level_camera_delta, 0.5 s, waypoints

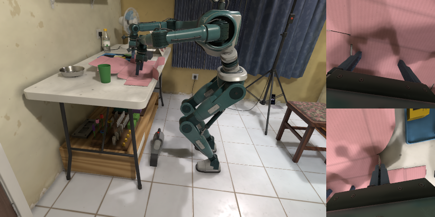R -221 349 1510, -7 100 0, 9 1 100, 3. L -151 397 1301, -14 99 2, 13 0 99, 104. Base. Camera 1153, 2 47 88, 100 -4 0

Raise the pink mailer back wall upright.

R538491496501499511502 L501513497500498499501 B500500500
